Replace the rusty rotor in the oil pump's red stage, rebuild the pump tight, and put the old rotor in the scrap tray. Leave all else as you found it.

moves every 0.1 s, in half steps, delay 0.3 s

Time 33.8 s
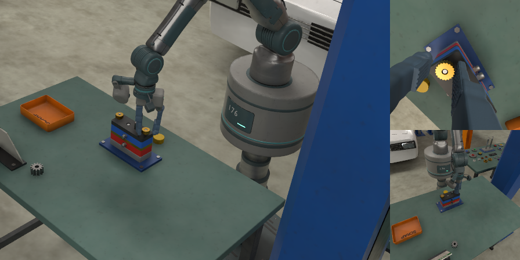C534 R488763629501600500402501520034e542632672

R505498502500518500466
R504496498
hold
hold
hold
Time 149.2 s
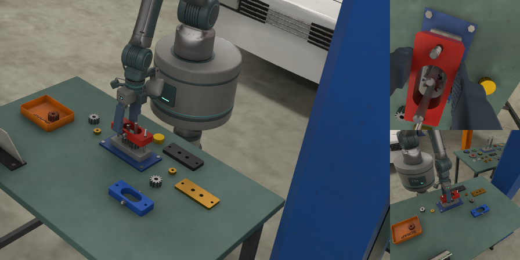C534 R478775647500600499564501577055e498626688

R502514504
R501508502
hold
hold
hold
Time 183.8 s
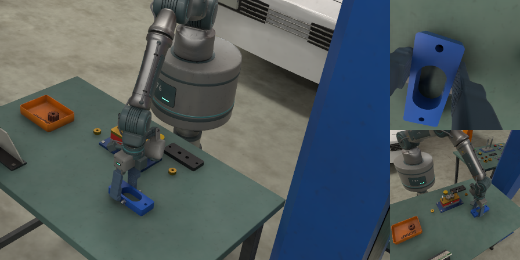C534 R484789587500600500563499577055e503662658

R492418570
R493430580
R492440587
R492446594
R491452596
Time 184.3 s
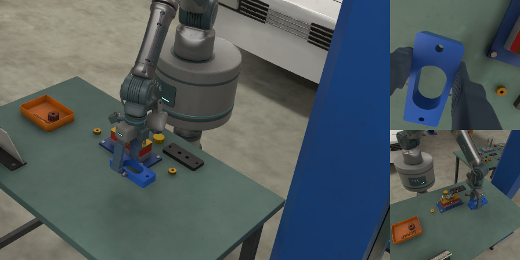C534 R483767600500600499563501578055e504639672

R490456599
R490462599
R489466602
R490476599
R490492595
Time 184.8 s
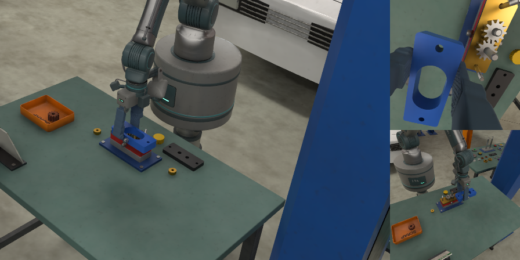C534 R481756622500600499563501578055e505625687

R494508573
R497520541
R499520516
hold
hold
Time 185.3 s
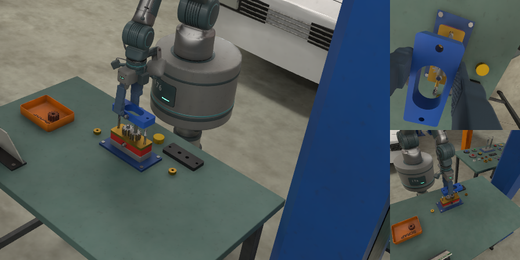C534 R478753647500600499563500577055e505615701

hold
hold
R499498503498500501500
R499504503
R500506504496500502500
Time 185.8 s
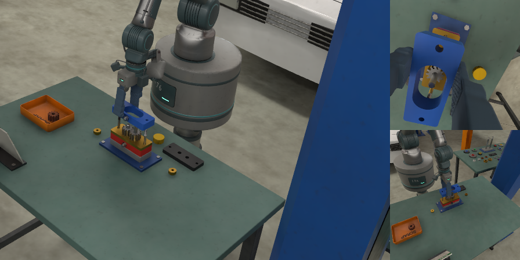C534 R478756647500600500563500578055e504616700

R502508504
R502506504
R501508502
R499508503
R499506503
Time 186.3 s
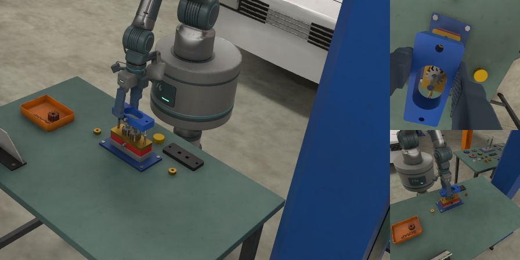C534 R478758648499600499563501578055e504617700

R502506504
R501506502
R501508502
R502508504
R500508504
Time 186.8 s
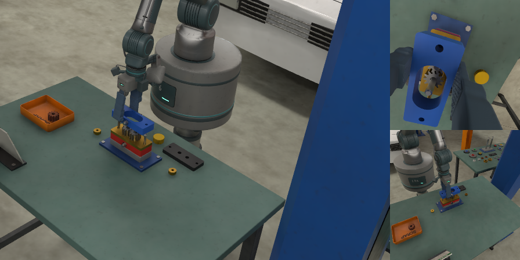C534 R478761648499600499563502577055e503618698

R500506504
R502508504
R502508504
R502504504
hold
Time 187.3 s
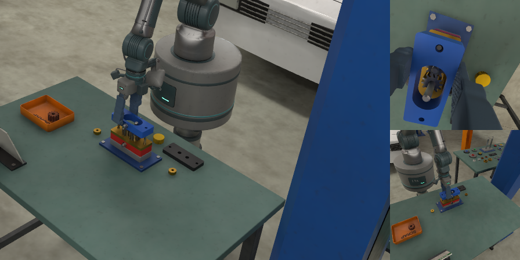C534 R478764648499600499563502577055e502619696

hold
R501510502
R501524502499500498500
R501530502
R499526503
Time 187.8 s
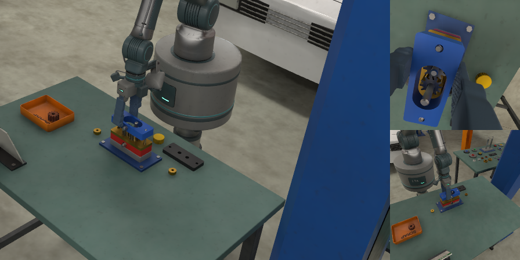C534 R478765648499600499563502577055e502620695

R499518503500500500500
R501510502500500500512
R501504502
hold
hold
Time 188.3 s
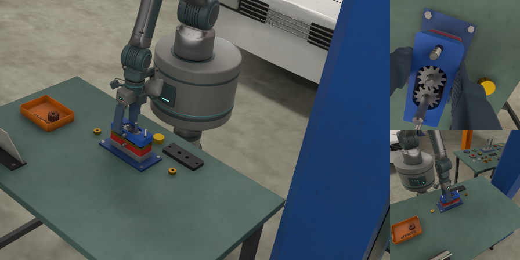C534 R478773648500600499563500577055e499625689

hold
hold
R502482504
R502464505
R504436505
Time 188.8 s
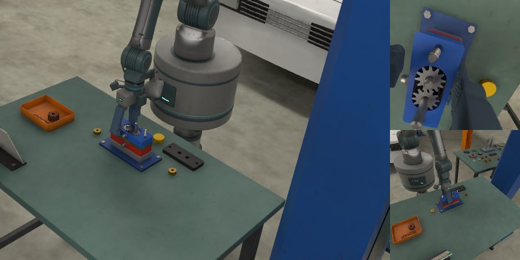C534 R478774648500600499563501577067e499625689

R509414505
R531406501502500499500
R558418498504500498500
R585450494505500496500
R602482493505500496500
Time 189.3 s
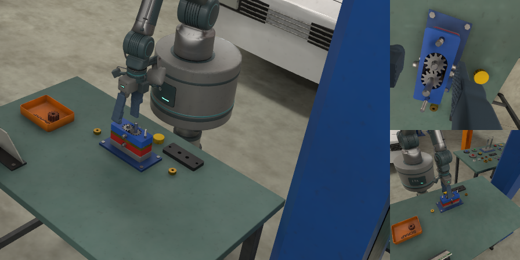C534 R480759648500600499563501577067e503618697

R610508491505500496500
R610524491505500496500
R604540492505500496500
R596554493504500494500
R583570495
